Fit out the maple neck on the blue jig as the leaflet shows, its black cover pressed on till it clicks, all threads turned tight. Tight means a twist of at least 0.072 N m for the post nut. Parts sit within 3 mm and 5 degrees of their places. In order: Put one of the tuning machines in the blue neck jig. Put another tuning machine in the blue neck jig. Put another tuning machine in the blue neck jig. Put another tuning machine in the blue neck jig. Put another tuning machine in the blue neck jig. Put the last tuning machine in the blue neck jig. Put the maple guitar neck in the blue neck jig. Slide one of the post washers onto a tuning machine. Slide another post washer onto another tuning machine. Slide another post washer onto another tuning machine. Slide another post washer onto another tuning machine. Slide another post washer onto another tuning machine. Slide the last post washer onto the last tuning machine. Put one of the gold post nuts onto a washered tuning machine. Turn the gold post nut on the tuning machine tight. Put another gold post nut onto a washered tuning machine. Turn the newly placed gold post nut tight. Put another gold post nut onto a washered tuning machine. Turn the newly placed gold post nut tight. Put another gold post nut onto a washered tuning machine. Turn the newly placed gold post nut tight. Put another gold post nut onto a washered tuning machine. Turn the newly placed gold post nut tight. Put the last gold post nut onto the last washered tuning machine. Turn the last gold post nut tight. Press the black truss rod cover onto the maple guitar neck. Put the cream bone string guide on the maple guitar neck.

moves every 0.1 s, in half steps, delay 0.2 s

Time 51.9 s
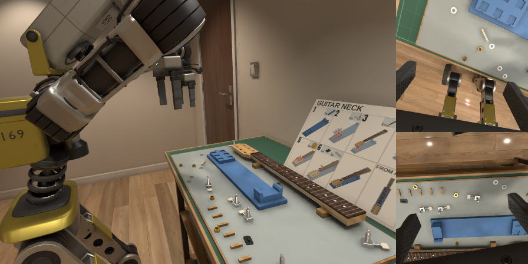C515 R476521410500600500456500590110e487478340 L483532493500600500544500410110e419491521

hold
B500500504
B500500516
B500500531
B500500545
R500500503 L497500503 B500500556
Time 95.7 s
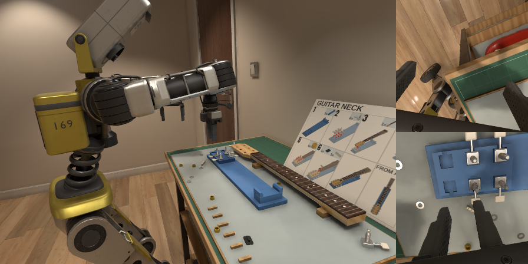C515 R510572488500600500538500407029e514503418 L461561557500600499593500464110e389506557

R554504408499512501500 L533500485
R552504407499514501500 L517500492501500499500
R552502407497516500500
R552502407499516499500e500496421
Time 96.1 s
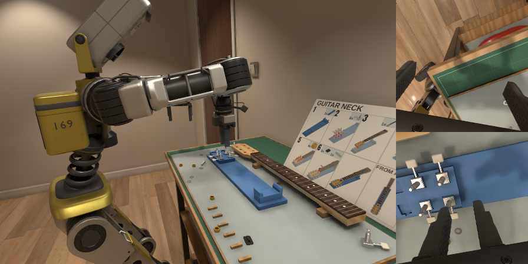C515 R522573468500600501529501404029e520503397 L471561552500600499593500464110e399506556

R554504408500516500500
R554504408500518500500
R552504407499518501500
R552502407499518501500
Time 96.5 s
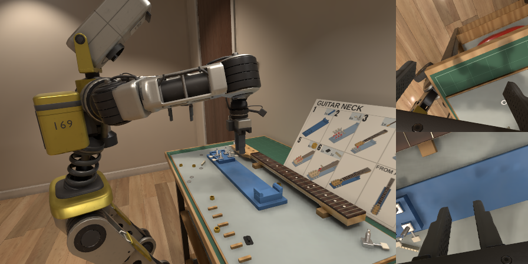C515 R533573447500600501517501401029e519503377 L472561552500600500593500464110e399506556

R554502408499518499500
R554504408499518499500
R552504407500518500500e479504448
R552504407500518500500
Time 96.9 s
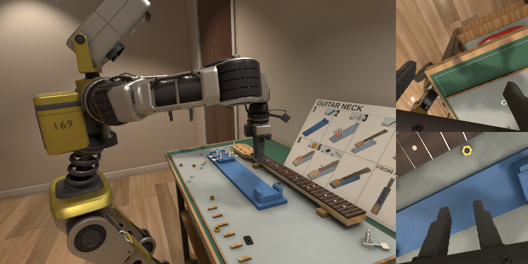C515 R545574426500600500503500400029e515505361 L472561552500600500593500464110e399506556

R554502408500518500500
R552504407497518500500
R552504407499516499500
R554504408500516500500
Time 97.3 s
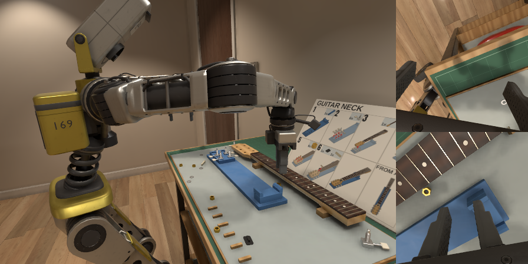C515 R556575405500600501489501401029e510507351 L472561552500600500593500464110e399506556

R554504408500516500500
R552504410499514499500
R551504408499514499500
R551504408500514500500e507498513
